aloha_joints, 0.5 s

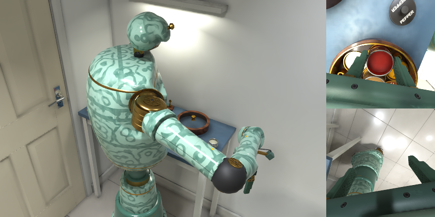R joints 80 59 -97 114 -130 92 -151, 386 -277 224, 0 0 -100, 0 -100 0, 110. L joints -39 2 27 127 58 -105 -30, 140 350 54, 11 -9 -99, -68 -74 -1, 52. Torso joints 519. Base. Camera -61 -974 1051, 15 82 -55, 99 -16 3
[-0.675, 0.026, 0.463, 2.219, 1.012, -1.824, -0.520, 0.48, 1.399, 1.036, -1.692, 1.995, -2.266, 1.613, -2.633, 1.00, 0.519, 0.000, 0.000, 0.000]

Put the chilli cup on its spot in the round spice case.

[-0.668, 0.021, 0.456, 2.182, 0.983, -1.780, -0.553, 0.39, 1.400, 1.035, -1.692, 1.996, -2.265, 1.614, -2.633, 1.00, 0.519, 0.000, 0.000, 0.000]
